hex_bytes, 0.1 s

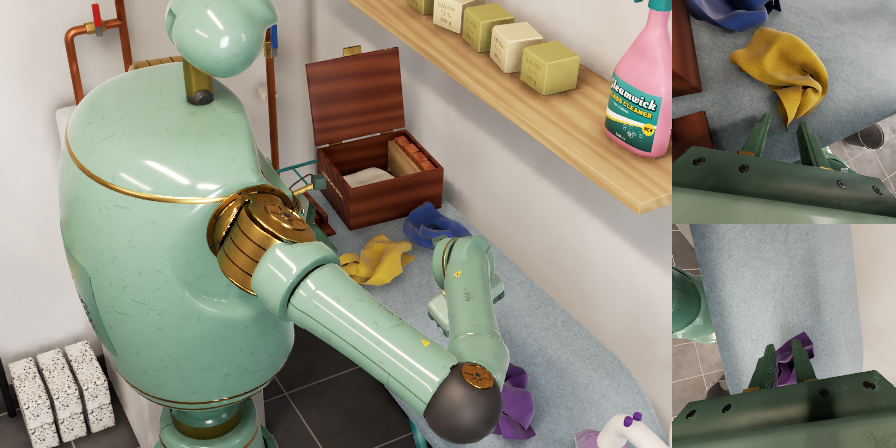R 199 1017 1150, 13 91 40, 82 -33 47, 23. L -26 1109 1459, 61 79 -7, -9 -2 -100, 38. Base. Camera 2016, -1 58 82, 100 1 0

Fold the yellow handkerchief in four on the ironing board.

800800800800800800CAC7FB804822800800800A76800800800
